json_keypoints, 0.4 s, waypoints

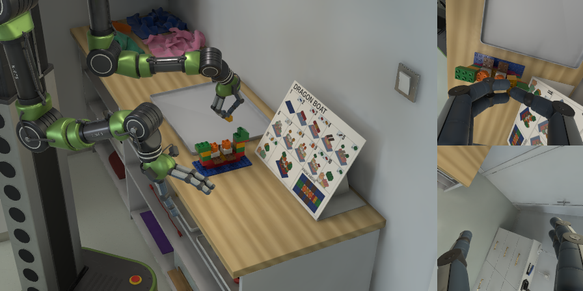R 560 -268 1074, 75 -7 -66, 66 -5 75, 126, tips 0 -75 146, 12 74 147, -12 74 147. L 444 367 935, -1 1 -100, 59 81 0, 0, tips 0 9 129, 12 -8 131, -12 -8 131. Base. Camera 1057 -1452 2106, -28 78 -56, 94 33 0
{"right": {"points": [470.4, -260.0, 1153.1, 511.8, -264.3, 1018.9, 608.2, -271.8, 1128.4], "thumb": [0.0, -74.9, 145.6], "index": [11.5, 73.7, 146.7], "middle": [-11.5, 73.7, 146.7]}, "left": {"points": [445.1, 366.2, 1054.6, 450.2, 375.0, 934.7, 438.5, 358.8, 934.6], "thumb": [0.0, 8.6, 129.2], "index": [11.5, -8.3, 130.7], "middle": [-11.5, -7.8, 130.5]}, "base": [0.0, 0.0, 0.000]}

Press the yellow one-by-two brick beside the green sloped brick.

{"right": {"points": [470.4, -259.9, 1153.1, 511.8, -264.2, 1018.9, 608.2, -271.7, 1128.4], "index": [11.5, 73.6, 146.8], "middle": [-11.5, 73.6, 146.7]}, "left": {"points": [478.8, 346.9, 1040.6, 486.9, 353.7, 920.7, 472.0, 340.3, 920.6], "thumb": [0.0, 3.6, 125.8], "index": [11.5, -4.2, 128.6], "middle": [-11.5, -5.5, 128.9]}}
